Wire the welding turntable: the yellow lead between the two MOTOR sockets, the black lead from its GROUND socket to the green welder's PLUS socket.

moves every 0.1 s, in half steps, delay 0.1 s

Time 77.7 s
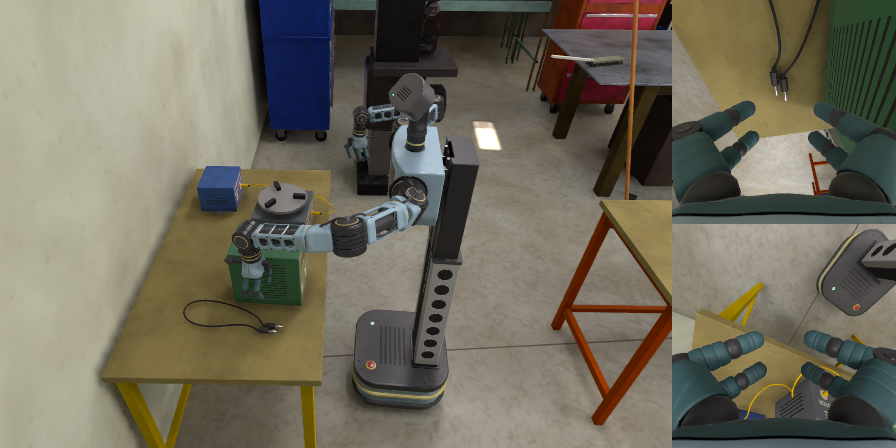C540 R528783705494600497548500412034t519475609i519525610m481525609r481474610e608717707 L446781499507600499522500598051t519534621i519467622m481467622r481533622e513708483

L490588488500506500500
L496554494
hold
hold
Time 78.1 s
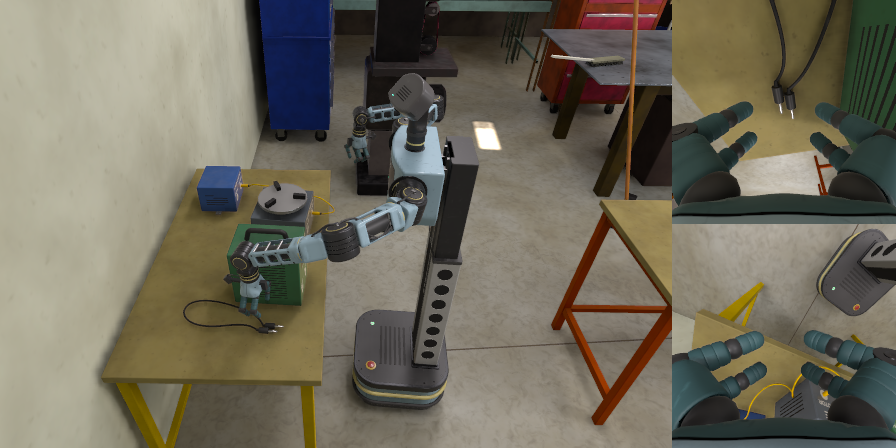C540 R528783705494600497548500412034t519475609i519525610m481525609r481474610e608717707 L444795497508600498525500597059t519538620i519462620m481462620r481538620e510714485

hold
hold
hold
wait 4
L492508494502506506500t500506510i500494511m500494511r500506511
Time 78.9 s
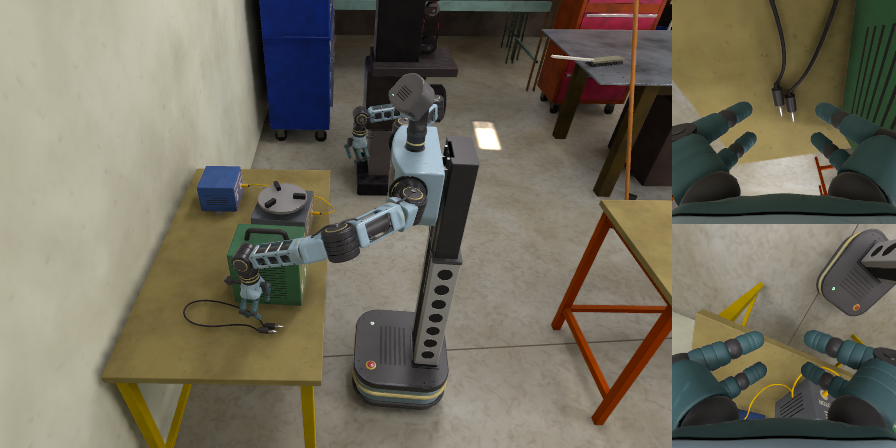C540 R528783705494600497548500412034t519475609i519525610m481525609r481474610e608717707 L444796497507600498525500597060t519538620i519462620m481462620r481538620e510714485

L480520491505510516500t500503511
L463536485509516526500t500502508
L451546482511520534500t500502503
L447552482513522536500
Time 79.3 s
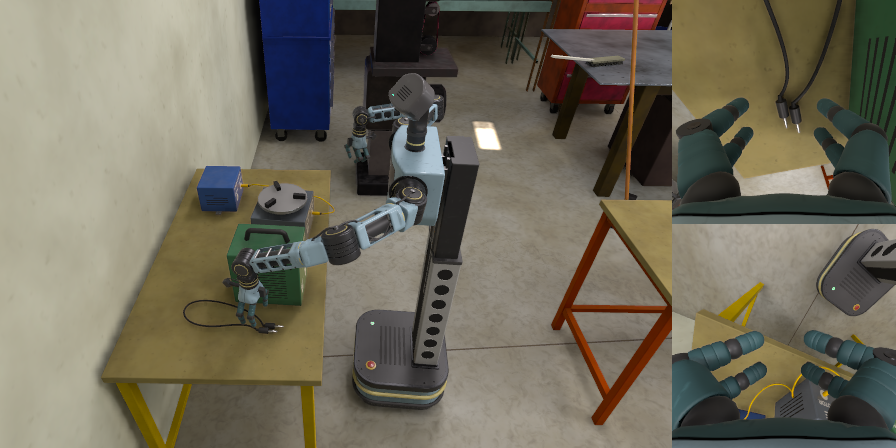C540 R528783705494600497548500412034t519475609i519525610m481525609r481474610e608717707 L438801495496600502532499595070t519542630i519456631m481456631r481544631e511717485

L451554482511520534500
L463554485509514526500
L478552491505508518500
L490550494502504510500
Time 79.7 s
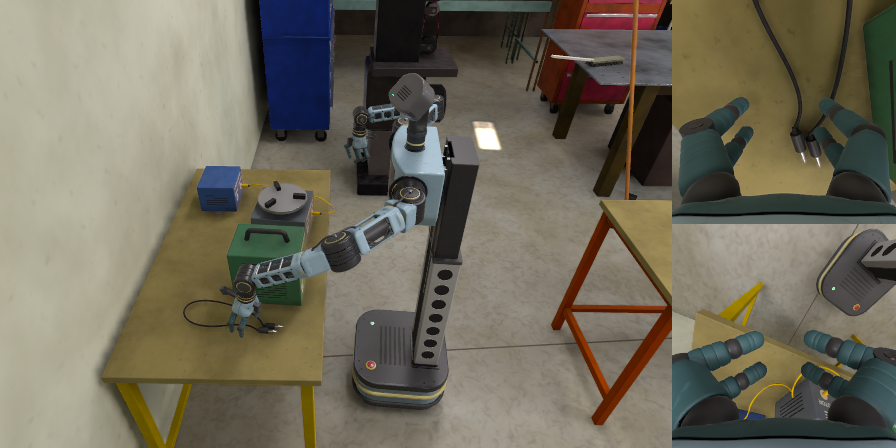C540 R528783705494600497548500412034t519475609i519525610m481525609r481474610e608717707 L431810493482598509541500591072t519544631i519456631m481456631r481544631e511723486

L500546494
L505532484
L511516474
L511506464
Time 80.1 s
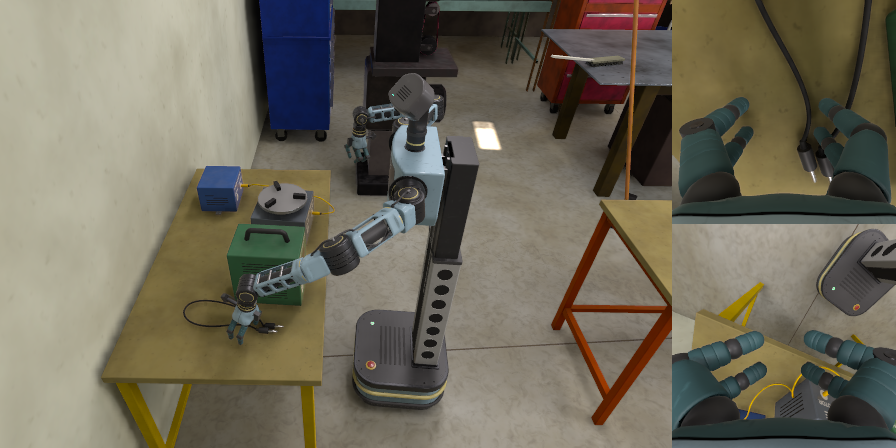C540 R528783705494600497548500412034t519475609i519525610m481525609r481474610e608717707 L431816491480598509542500591072t519544631i519456631m481456631r481544631e510727487

L510500456
L506498452
L504498448
L504500448
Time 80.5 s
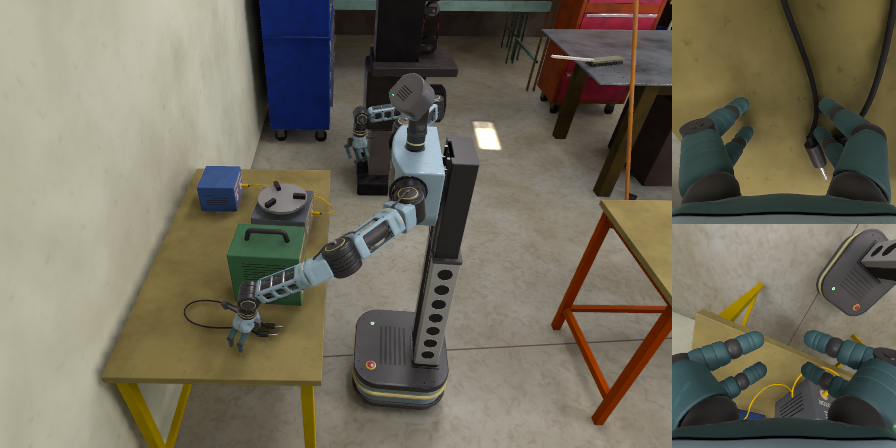C540 R528783705494600497548500412034t519475609i519525610m481525609r481474610e608717707 L432816483480597509542500591072t519544631i519456631m481456631r481544631e512728486

L504500446
L504498448
L504498454
L505498468
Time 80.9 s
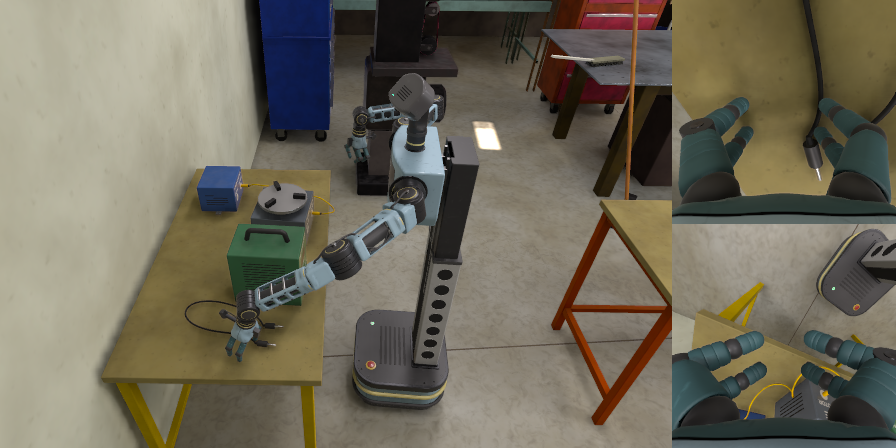C540 R528783705494600497548500412034t519475609i519525610m481525609r481474610e608717707 L433816475480597509542500591072t519544631i519456631m481456631r481544631e511731487

hold
hold
hold
hold
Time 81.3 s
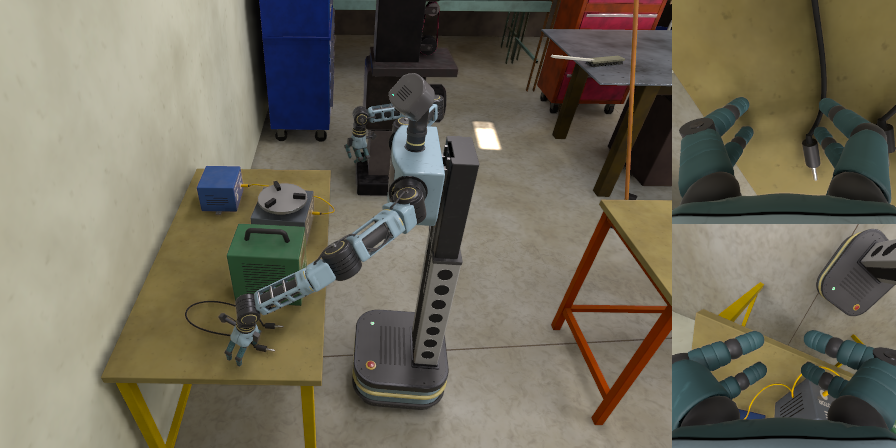C540 R528783705494600497548500412034t519475609i519525610m481525609r481474610e608717707 L433816472480598509542500591072t519544631i519456631m481456631r481544631e511731487

L502480506t500493492i500511486m500511486r500488485
L504460512t500485482i500514483m500514483r500485482e507464478
L513442526498498496500t500486483i500514483m500514483r500486483
L526438543498494490500t500497498i500504499m500504499r500497499
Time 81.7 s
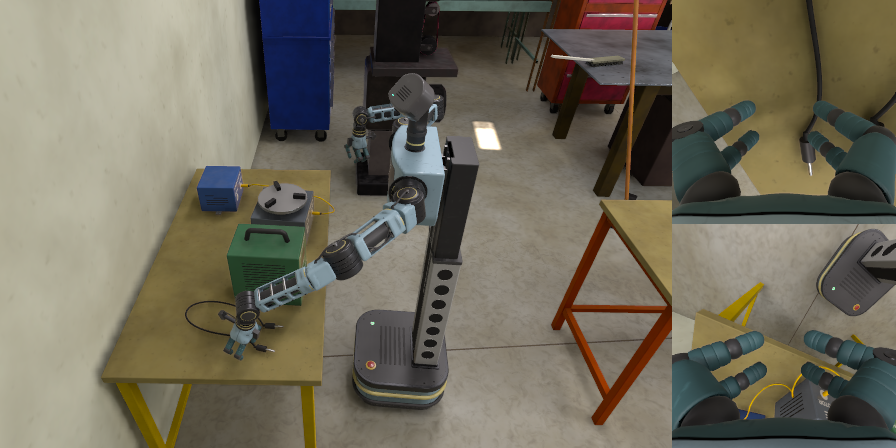C540 R528783705494600497548500412034t519475609i519525610m481525609r481474610e608717707 L433811474480598509541500591046t519531616i519468618m481468618r481531617e513726484

L547448564495486482500t500499498i500503496m500503496r500498496
L565462584491480474500t500496498i500505498m500505498r500495498
L578476593489476468500t500488492i500515492m500515492r500485492
L580482595489476466500t500500499i500501499m500501499r500499499
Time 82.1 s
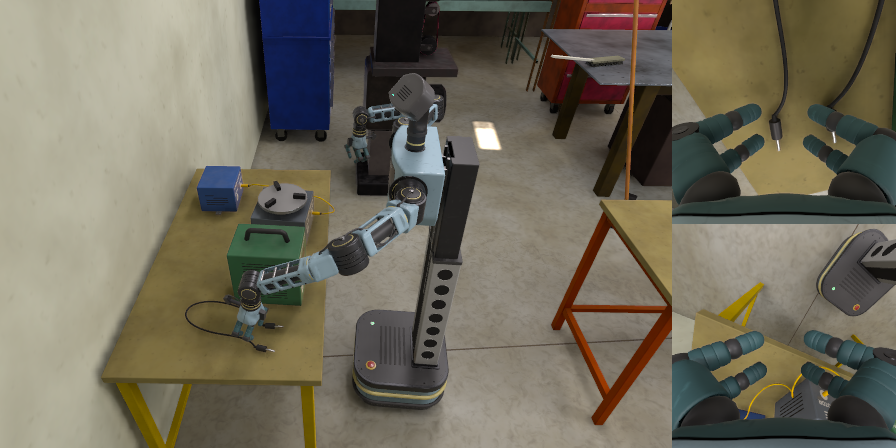C540 R528783705494600497548500412034t519475609i519525610m481525609r481474610e608717707 L442804486491600503532500595035t519526614i519475614m481475614r481525614e516718479

L569486581491480468500t500496497i500507495m500507495r500492495
L554488562493484474500t500503499i500495498m500495498r500506499
L533492537495490484500t500503499i500495499m500495499r500506500
hold
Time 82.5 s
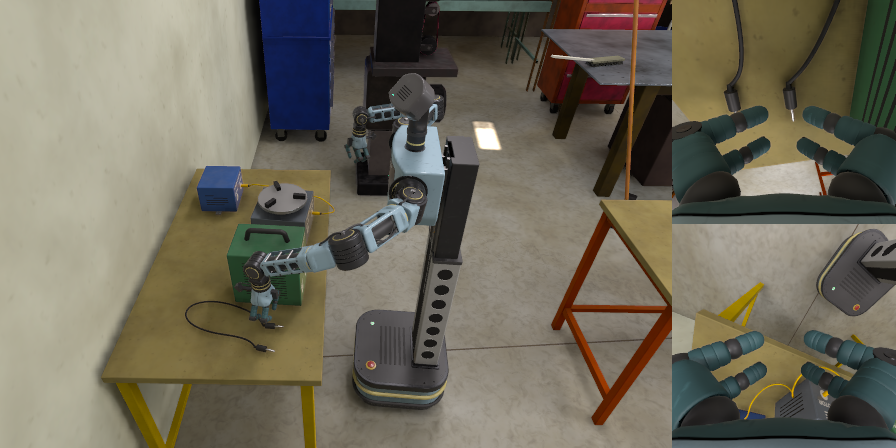C540 R528783705494600497548500412034t519475609i519525610m481525609r481474610e608717707 L452802498506600498523500597034t519526612i519476611m481476611r481524611e516715480

L508500506r500504501
L504500502
hold
hold
L494516504500502500500t500498499i500502499m500502499r500498499
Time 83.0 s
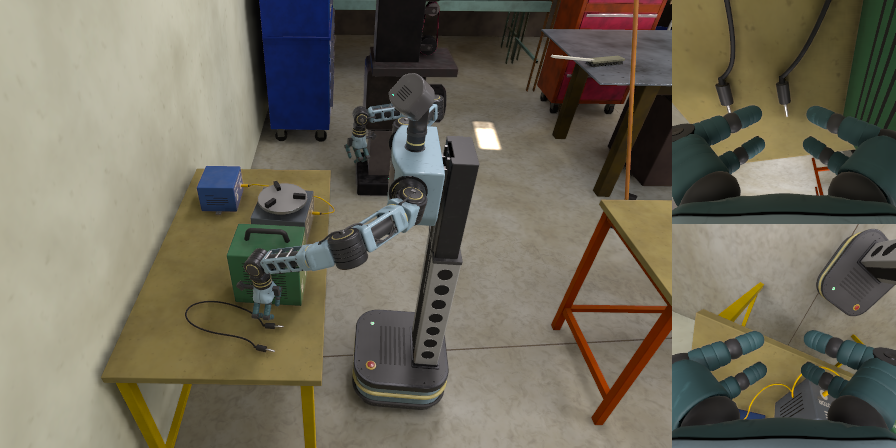C540 R528783705494600497548500412034t519475609i519525610m481525609r481474610e608717707 L452802499507600498522500598039t519528612i519472612m481472612r481528612e515715480

L484534507500504500500t500496499i500505498m500505498r500495498
L474558511500508498500t500499499i500502499m500502499r500498499
L468576513500510500500i500499500m500499500r500501500
L476578513500508500500r500502500
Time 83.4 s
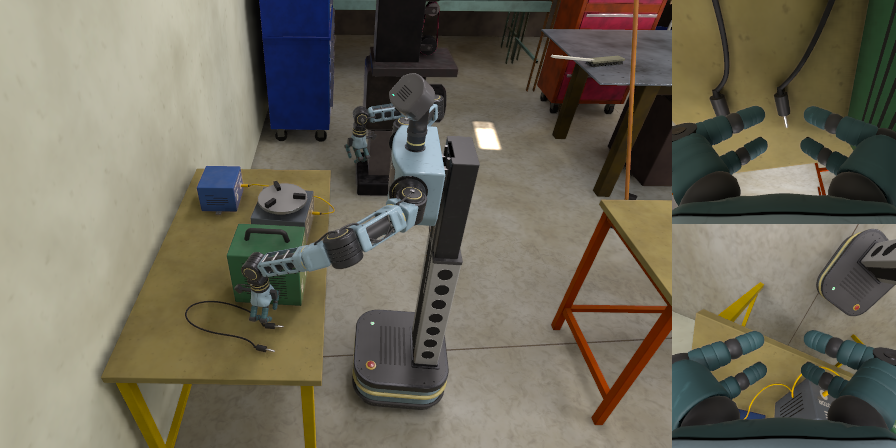C540 R528783705494600497548500412034t519475609i519525610m481525609r481474610e608717707 L449810500509600498525500597035t519526611i519475611m481475611r481525611e510719486

L486570507
L496554502
L500540500
L502524500
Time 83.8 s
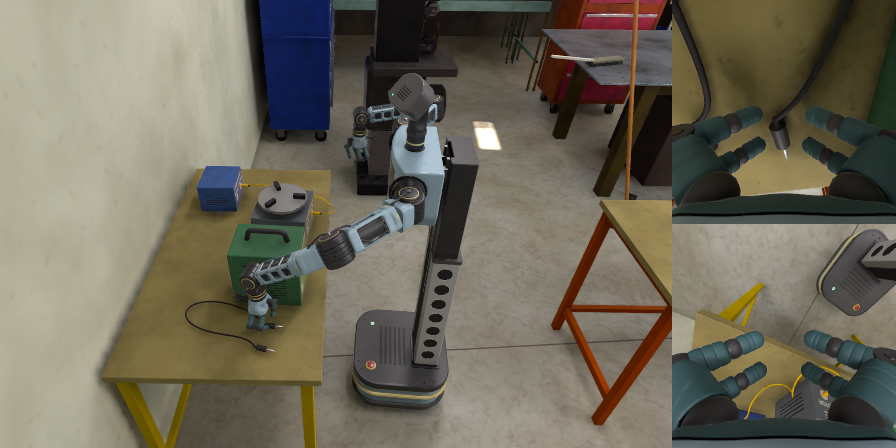C540 R528783705494600497548500412034t519475609i519525610m481525609r481474610e608717707 L447821501509600498527500596037t519527611i519473611m481473611r481527611e507726491

L502512500
hold
hold
hold
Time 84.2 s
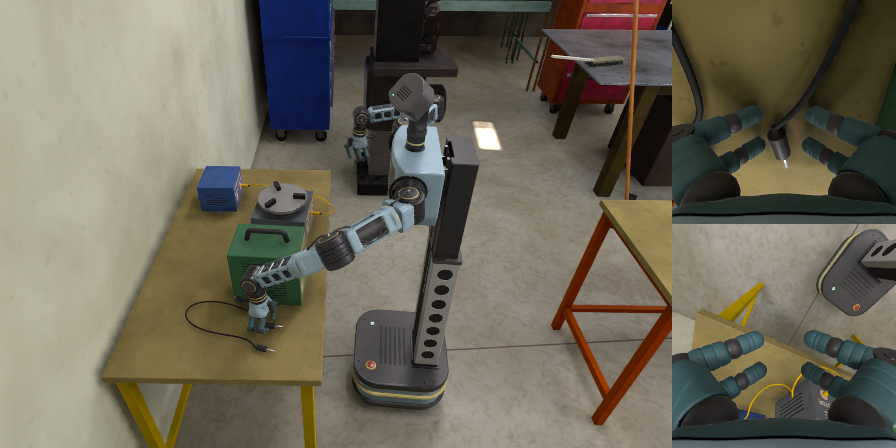C540 R528783705494600497548500412034t519475609i519525610m481525609r481474610e608717707 L447822501508600498527500596037t519527611i519473611m481473611r481527611e507727491

L500506500t500497498i500503498m500503498r500497498
L500512500
L500512500t500497498r500497498
Lt500496499i500504499m500503499r500496499
Lt500495500i500505500m500504499r500495499
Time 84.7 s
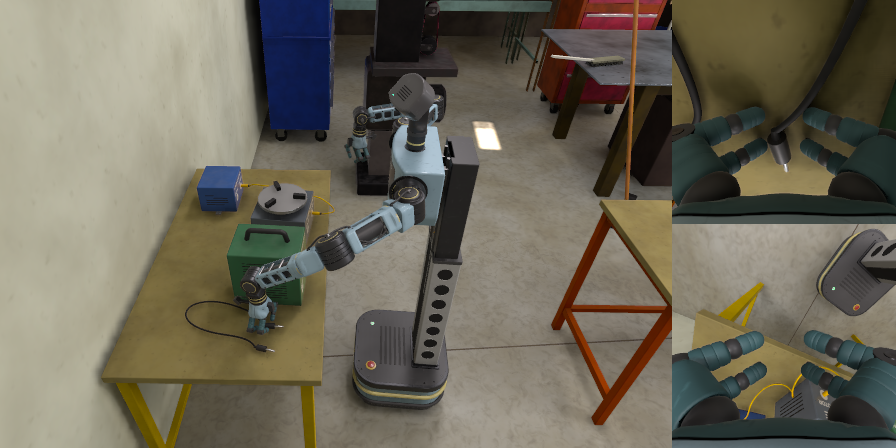C540 R529783705494600497548500412034t519475609i519525610m481525609r481474610e608717707 L447824501508600498527500596031t519523609i519476609m481476609r481524609e506728492

Lm500505500r500495500
Lt500496501i500504501m500505500r500495500
Lt500496501i500504501m500505500r500495500
Lt500496501i500504501m500505500r500495500
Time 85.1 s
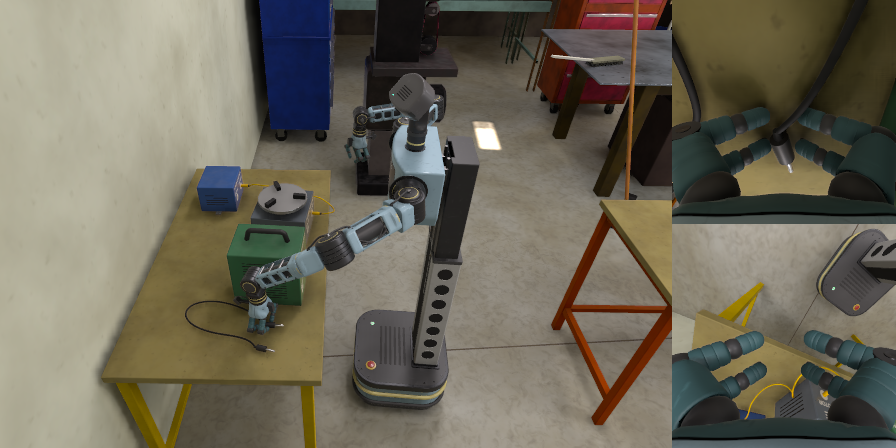C540 R528783705494600497548500412034t519475609i519525610m481525609r481474610e608717707 L446824501507600498527500596020t519518609i519481609m481481609r481518609e506728492

Lt500495501i500504501m500505500r500495500
Lt500495500i500505500m500500499r500501500
Lt500495500i500505500r500501500
Lt500495500i500505500
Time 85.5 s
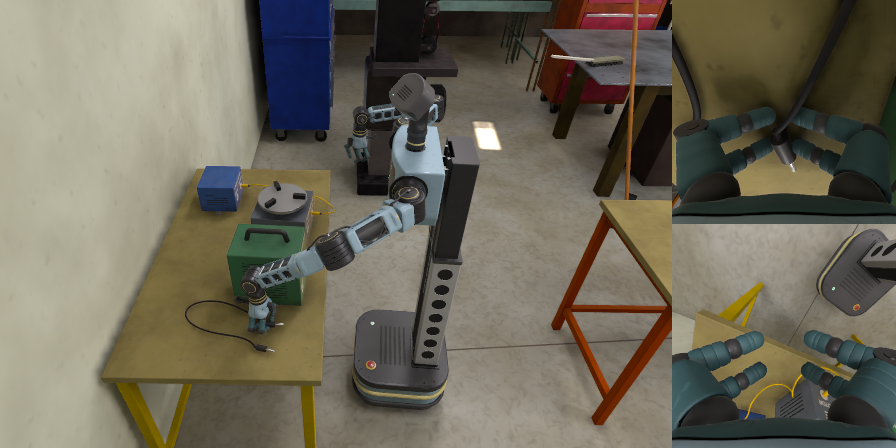C540 R528783705494600497548500412034t519475609i519525610m481525609r481474610e608717707 L446824501508600498527500596009t519512609i519487608m481481610r481517609e506728492

Lt500496501i500504501
Lt500496501i500504501
Lt500496501i500504501
Lt500501500i500505500m500501500
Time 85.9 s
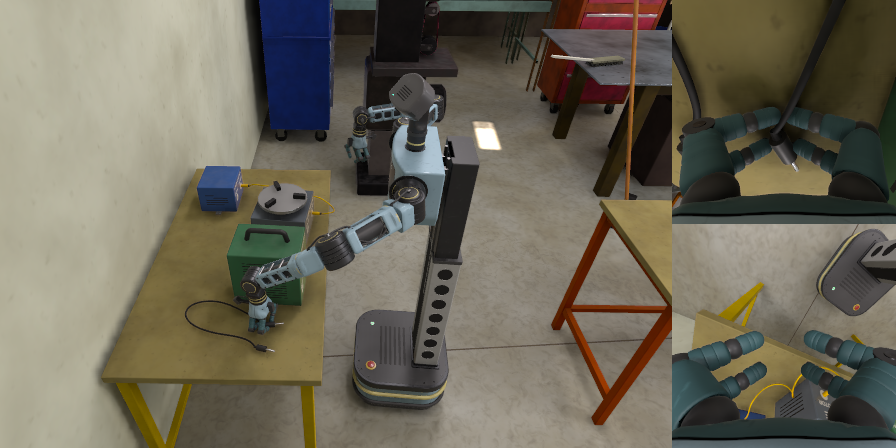C540 R529783705494600497548500412034t519475609i519525610m481525609r481474610e608717707 L446824501507600498527500596002t519508609i519490609m481481609r481517609e506728492

L502504498t500498499i500503498m500504498r500496498
L504492498t500493495i500510492m500512493r500488493
L504474500t500488491i500515487m500518487r500482487
L502452500t500488490i500517485m500519486r500482486
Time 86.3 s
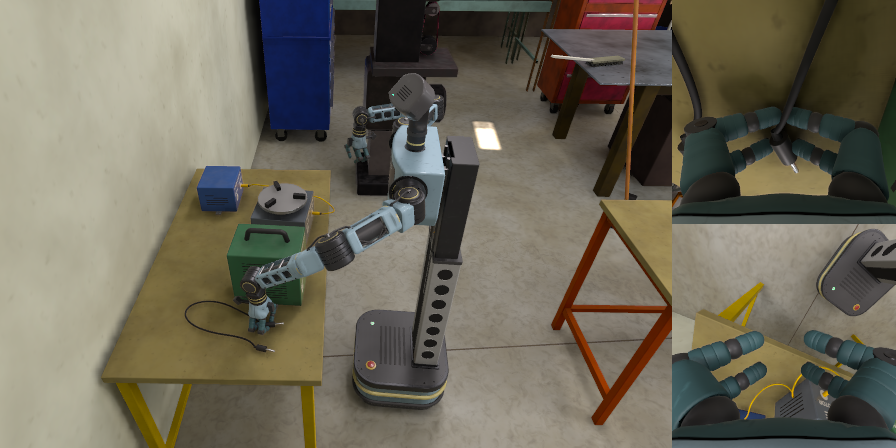C540 R528783705494600497548500412034t519475609i519525610m481525609r481474610e608717707 L446823501508600498527500596000t519507608i519491609m481483609r481515608e507727492

L502438500m500518486
L502438500
L504446500
L502464500
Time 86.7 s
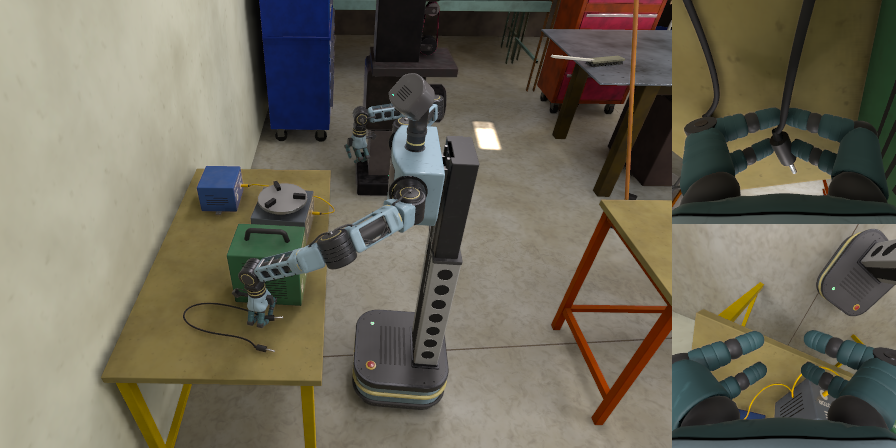C540 R528783705494600497548500412034t519475609i519525610m481525609r481474610e608717707 L447813501508600498527500596000t519507608i519491608m481483609r481514608e508722488

hold
hold
hold
hold
L510478500500494500500
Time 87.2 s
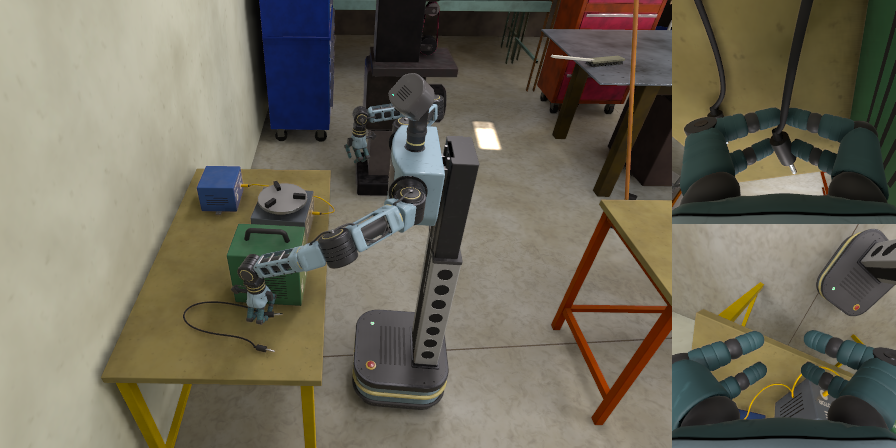C540 R528783705494600497548500412034t519475609i519525610m481525609r481474610e608717707 L447811501508600498527500596000t519507608i519491608m481483609r481514608e509721487

L518452497500486500500
L530416497500476500500
L540390494500470500500
L548372496500464500500
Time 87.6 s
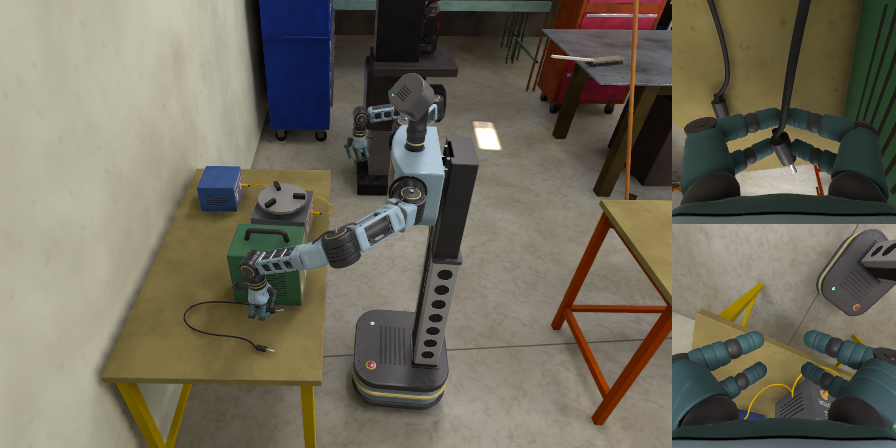C540 R528783705494600497548500412034t519475609i519525610m481525609r481474610e608717707 L449802501508600498519500598000t519507608i519491608m481483609r481514608e514715481

L550366496500462500500
L550364496500460500500
L552368498500460500500
L556378508502456498500e555476468
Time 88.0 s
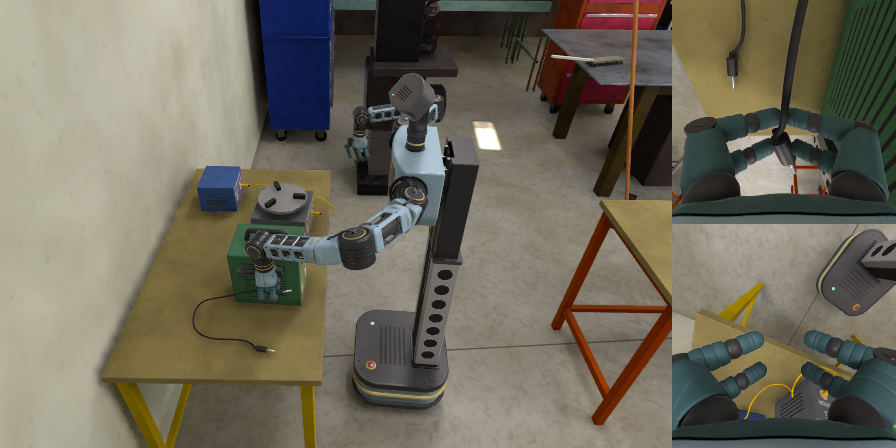C540 R528783705494600497548500412034t519475609i519525610m481525609r481474610e608717707 L457780500506600500497500600000t519507608i519491608m481483609r481514608e525709473

L561392520502450498500e549480474
L567410535500442498500
L574428551500436498500
L583446565500430498500
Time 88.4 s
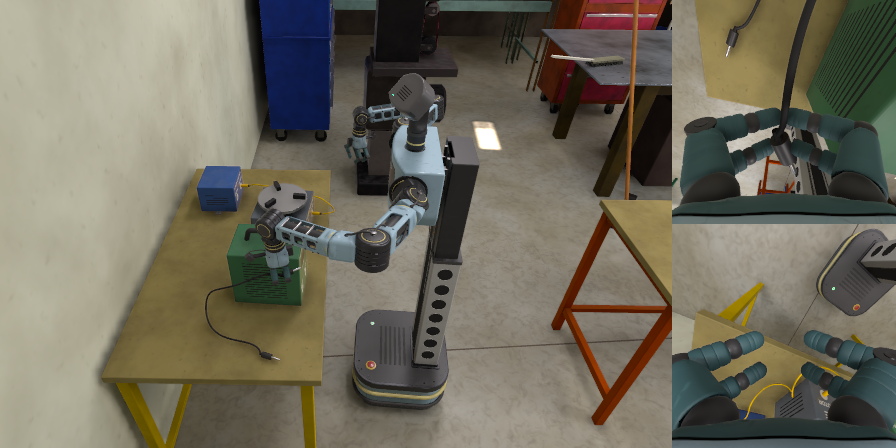C540 R528783705494600497548500412034t519475609i519525610m481525609r481474610e608717707 L467762504506600502468500595000t519507608i519491607m481483609r481514608e533706469

L585458573500426498500
L585466581500424498500
L579470587500426498500
L570476597502428498500
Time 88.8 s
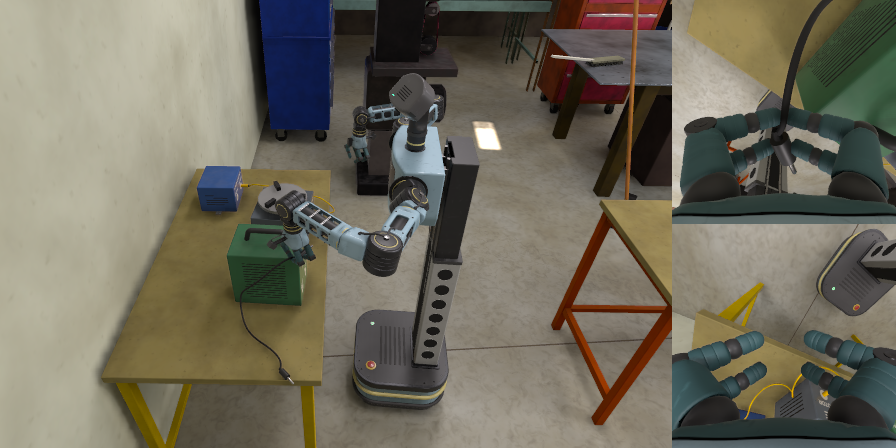C540 R528783705494600497548500412034t519475609i519525610m481525609r481474610e608717707 L480755517504600504432500574000t519507608i519491607m481483609r481514608e538707467

L556482608502432498500e473468517
L541488621502436498500e449452534
L529494631502440498500e432440551
L519498639502442498500
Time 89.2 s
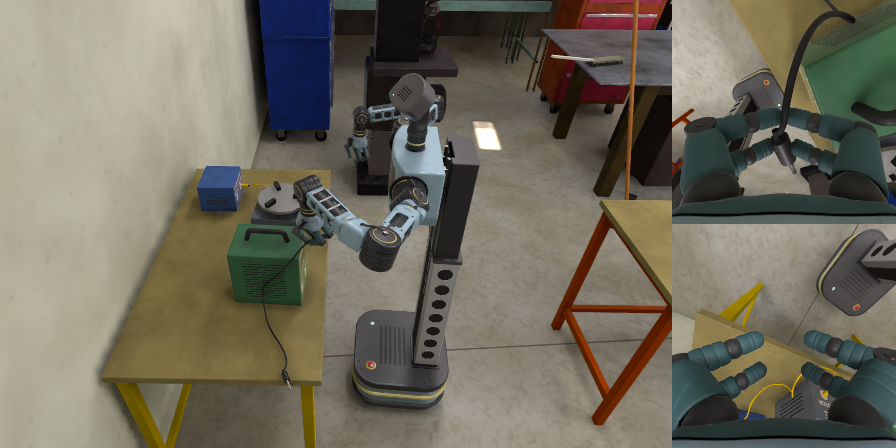C540 R528783705494600497548500412034t519475609i519525610m481525609r481474610e608717707 L488752535502600506410499543000t519507608i519491607m481483609r481514608e531700472

L513502642502444498500
L515512640502444498500
L517522635504446500500
L523540627504446500500e432464601
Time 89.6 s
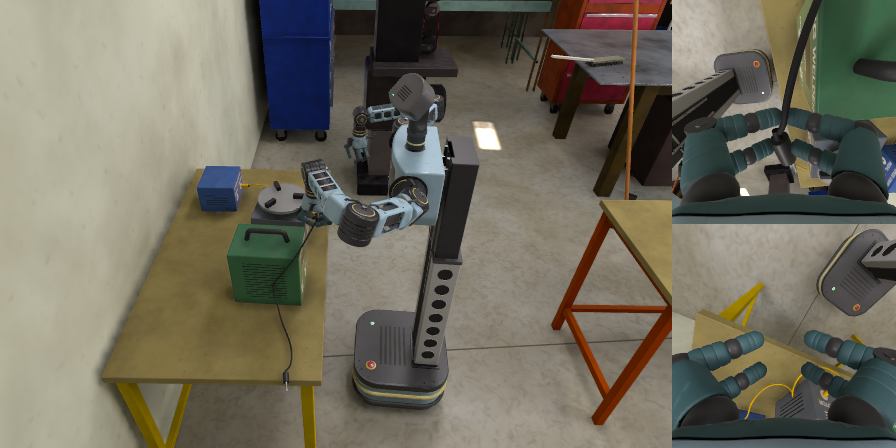C540 R528783705494600497548500412034t519475609i519525610m481525609r481474610e608717707 L490753558501600506401500512000t519507608i519491607m481483609r481514608e516691486

L527558619504446502500
L530576607506446502500
L534592601506446502500
L536602593506446502500
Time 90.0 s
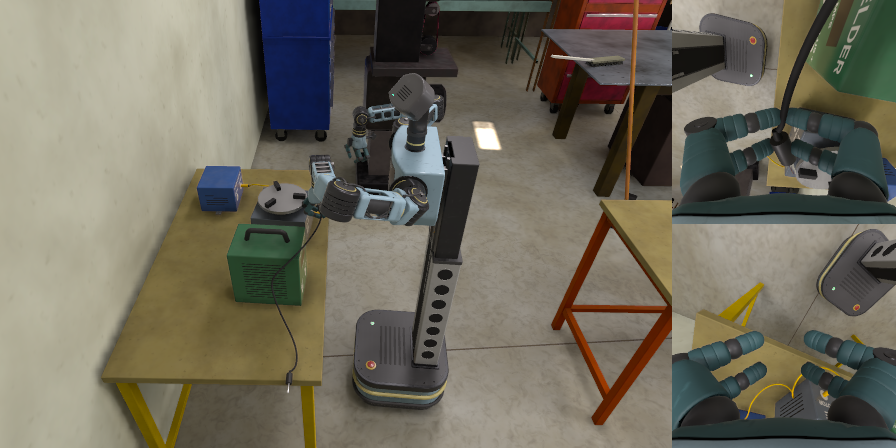C540 R528783705494600497548500412034t519475609i519525610m481525609r481474610e608718707 L494763578498600507402499481000t519507608i519491607m481483609r481514608e506688503

L536608591506446502500
L531610587506444502500
L525614583506440502500
L517618577504434502500
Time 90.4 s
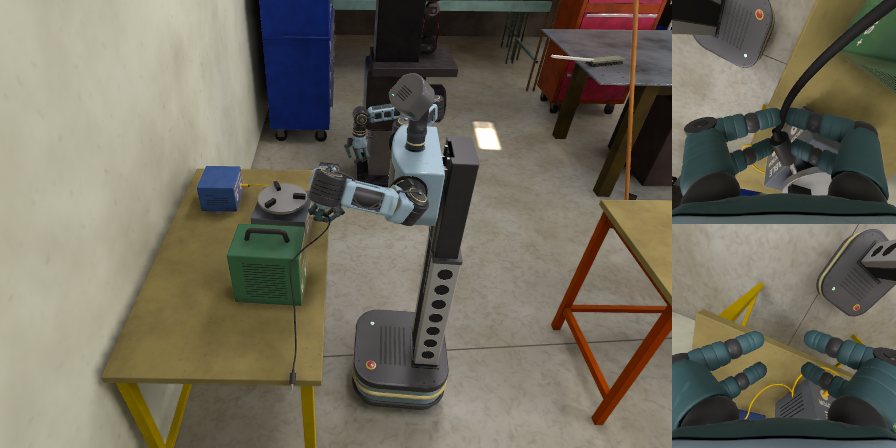C540 R528783705494600497548500412034t519475609i519525610m481525609r481474610e608718707 L498781593495600507413499451000t519507608i519491607m481483609r481514608e498692523

L509622572504428502500e480564617
L503622568504426502500e490570612
L498616564504430502500e496584594
L498598556504442502500e494616554
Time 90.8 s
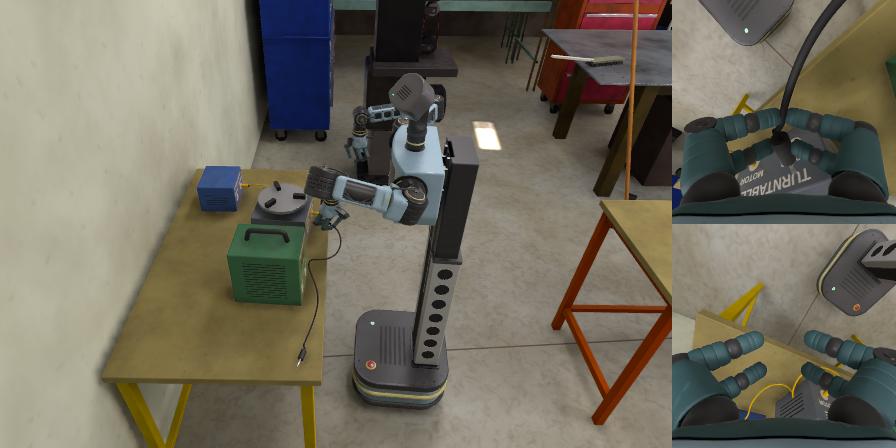C540 R528783705494600497548500412034t519475609i519525610m481525609r481474610e608717707 L499801605492600505439499421000t519507608i519491607m481483609r481514608e496704542

L496576544504456502500e496672496
L495548524502472500500e501658468
L494528504e505608470
Le505552484
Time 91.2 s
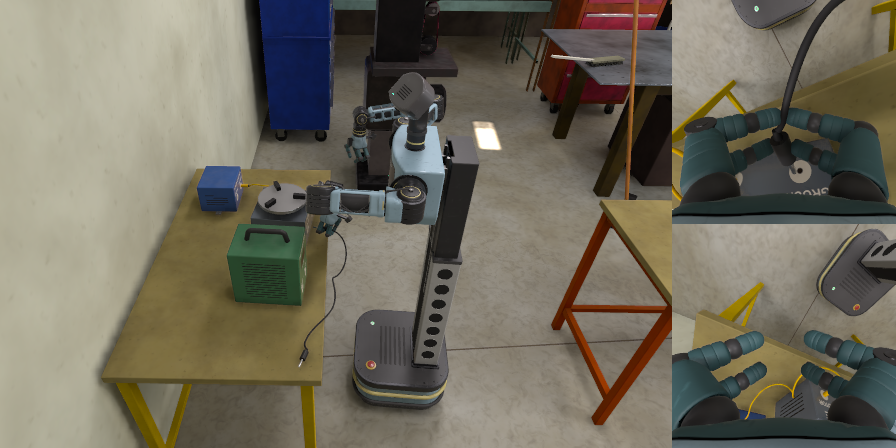C540 R528783705494600497548500412034t519475609i519525610m481525609r481474610e608717707 L498813612491600504459500409000t519507608i519491607m481483609r481514608e495727540

hold
L502500500502498502500
L502500500
hold
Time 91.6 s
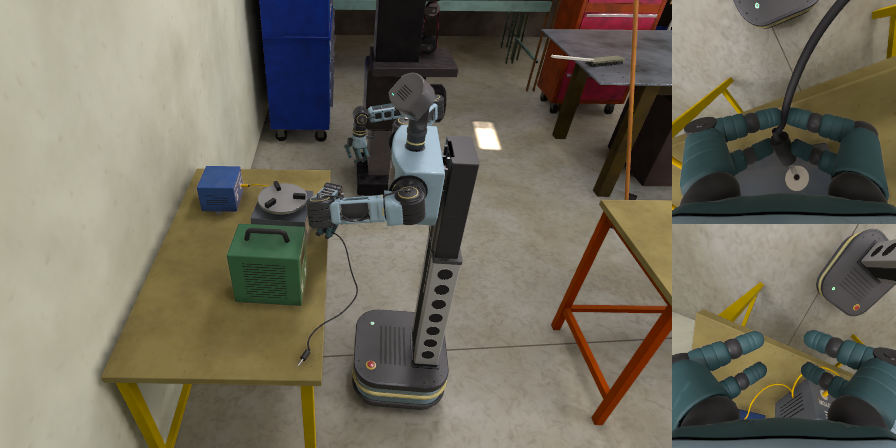C540 R528783705494600497548500412034t519475609i519525610m481525609r481474610e608717707 L498814612491599504461500408000t519508608i519491607m481483609r481514608e495730539

hold
hold
hold
hold
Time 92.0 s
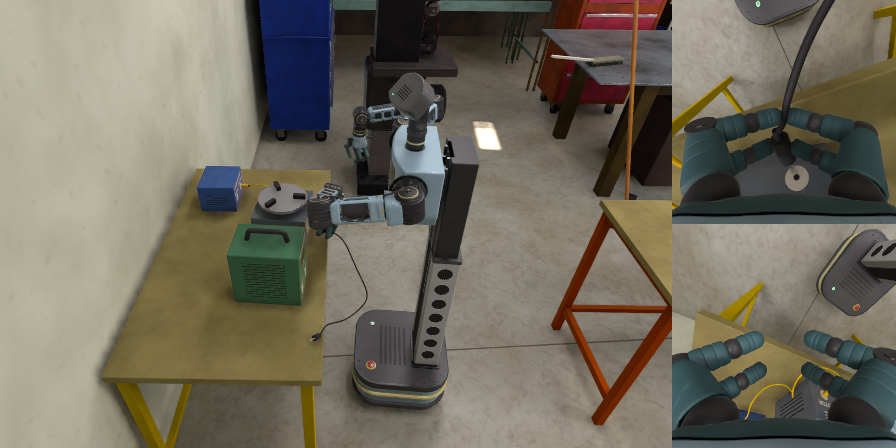C540 R528783705494600497548500412034t519475609i519525610m481525609r481474610e608717707 L498814612491599505461501408000t519508608i519491607m481483609r481514608e495730539

hold
hold
hold
hold
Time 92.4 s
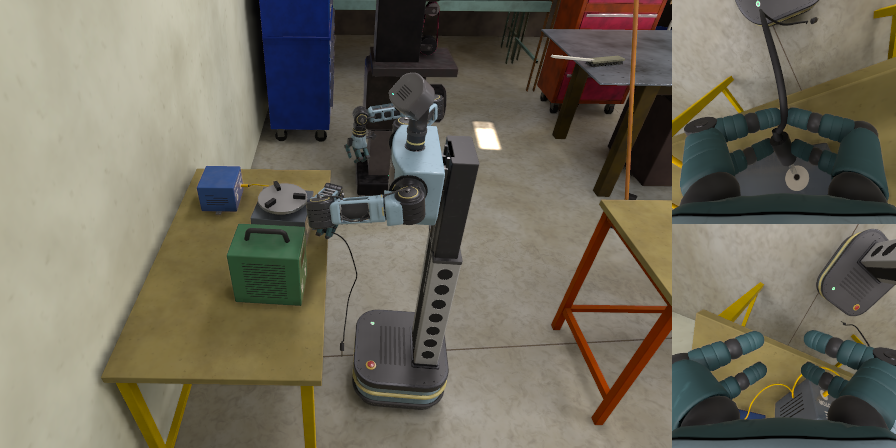C540 R528783705494600497548500412034t519475609i519525610m481525609r481474610e608717707 L497814612490599505461501408000t519508608i519491607m481483609r481514608e495730539

hold
hold
hold
hold
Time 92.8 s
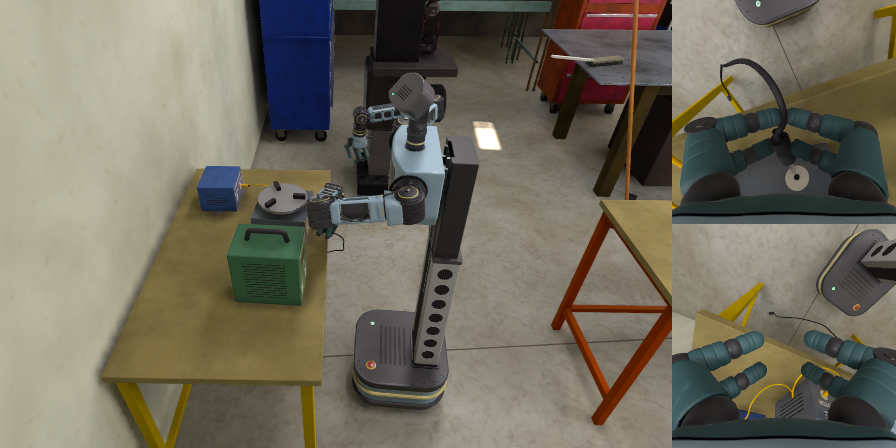C540 R528783705494600497548500412034t519475609i519525610m481525609r481474610e608717707 L498814612490599505461501408000t519507608i519491607m481483609r481514608e495730539

hold
hold
hold
hold
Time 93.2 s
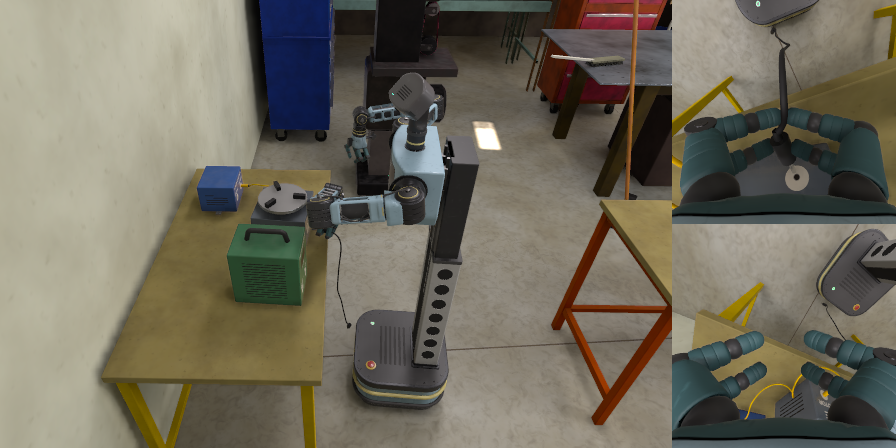C540 R528783705494600497548500412034t519475609i519525610m481525609r481474610e608717707 L497814612490599505461501408000t519508608i519491607m481483609r481514608e495730539

hold
hold
hold
hold
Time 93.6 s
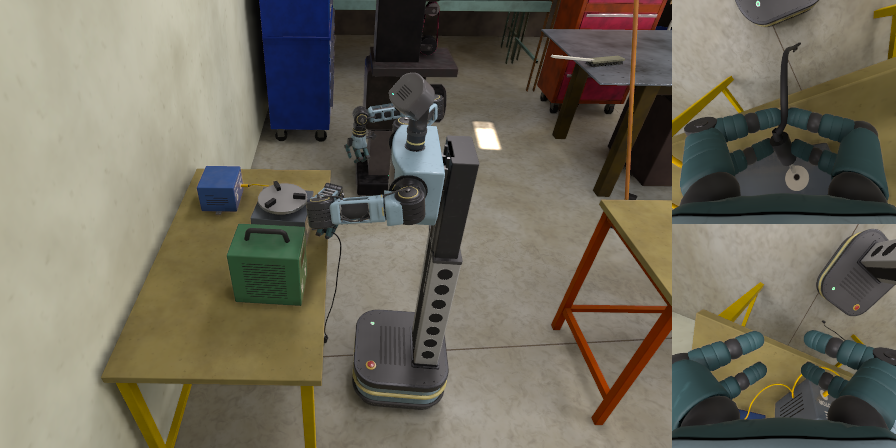C540 R528783705494600497548500412034t519475609i519525610m481525609r481474610e608717707 L497814612490599505461501408000t519508608i519491607m481483609r481514608e495730539

hold
hold
hold
hold
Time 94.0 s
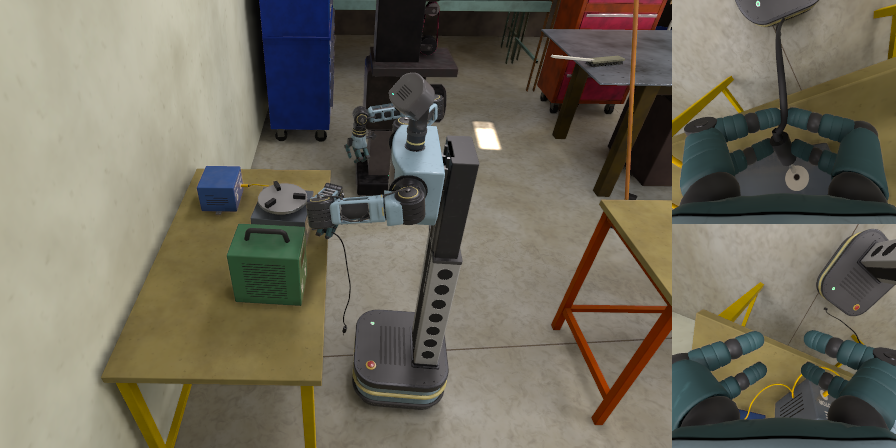C540 R528783705494600497548500412034t519475609i519525610m481525609r481474610e608717707 L498814612490599505461501408000t519507608i519491607m481483609r481514608e495730539

hold
hold
hold
hold
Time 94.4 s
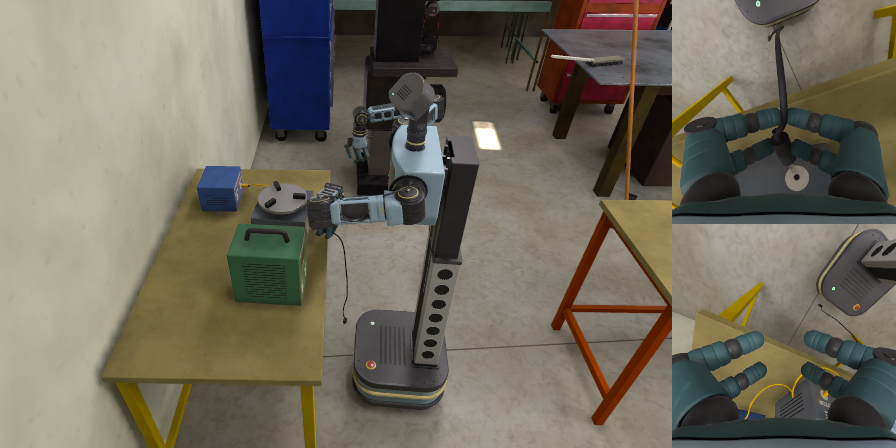C540 R528783705494600497548500412034t519475609i519525610m481525609r481474610e608717707 L498814612490599505461501408000t519507608i519491607m481483609r481514608e495730539

hold
hold
hold
hold
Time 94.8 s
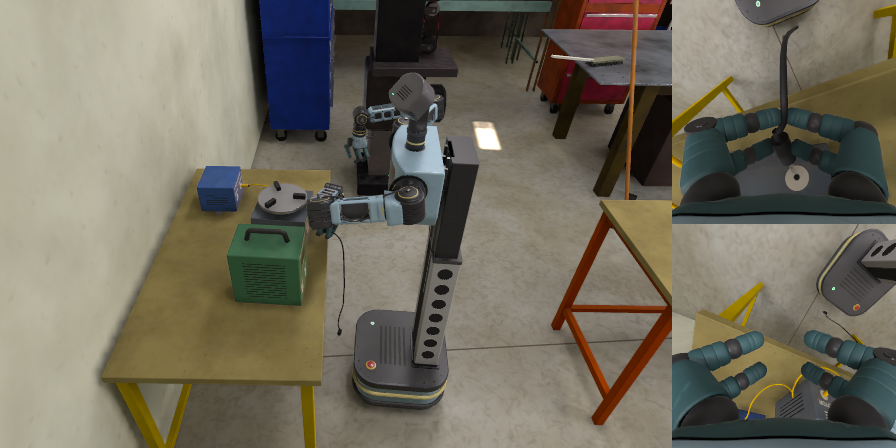C540 R528783705494600497548500412034t519475609i519525610m481525609r481474610e608717707 L498814612490599505461501408000t519507608i519491607m481483609r481514608e495730539

hold
hold
hold
hold
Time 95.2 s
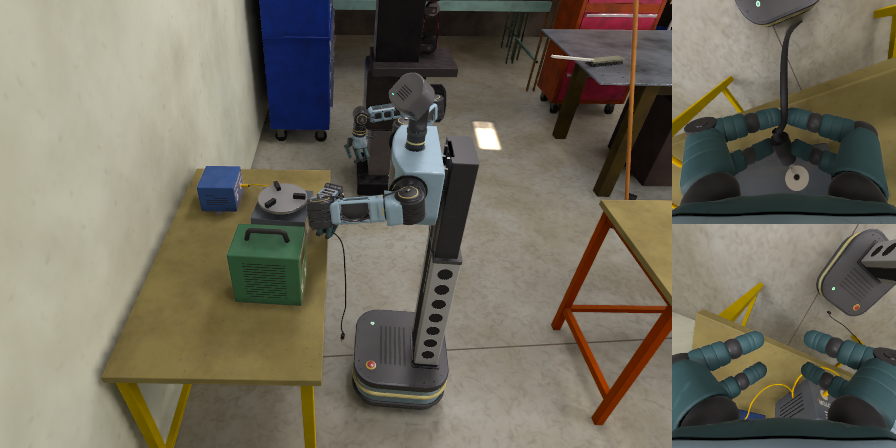C540 R528783705494600497548500412034t519475609i519525610m481525609r481474610e608717707 L498814612490599505461501408000t519507608i519491607m481483609r481514608e495730539

hold
hold
hold
hold
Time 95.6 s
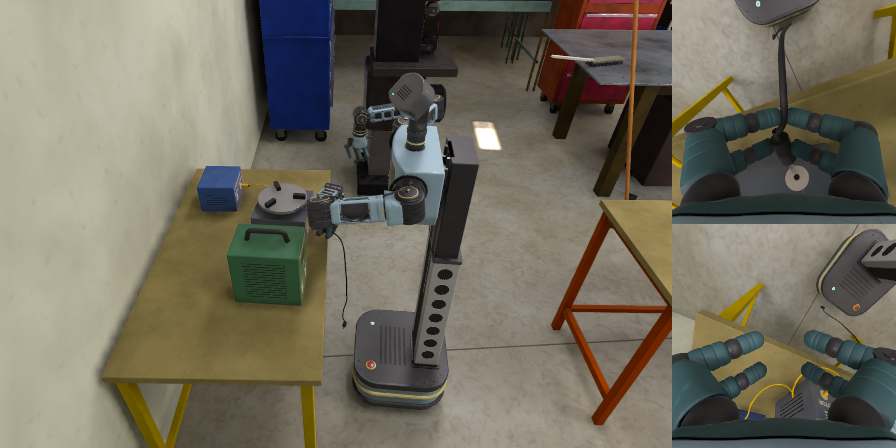C540 R528783705494600497548500412034t519475609i519525610m481525609r481474610e608717707 L498814612490599505461501408000t519507608i519491607m481483609r481514608e495730539

hold
hold
hold
hold
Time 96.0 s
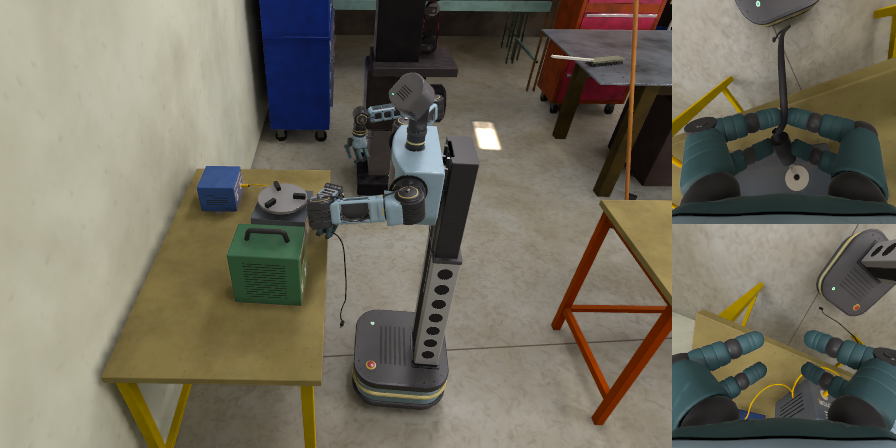C540 R528783705494600497548500412034t519475609i519525610m481525609r481474610e608717707 L498814612490599505461501408000t519507608i519491607m481483609r481514608e495730539

hold
hold
hold
hold
